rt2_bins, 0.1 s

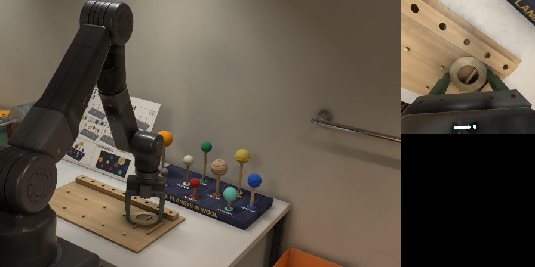R 507 12 24, -4 0 -100, 57 -82 -2, 85. Base. Camera -483 -713 731, 82 46 -34, 51 -86 7

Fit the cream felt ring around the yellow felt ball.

0 130 127 135 128 128 128 81 128 128 128
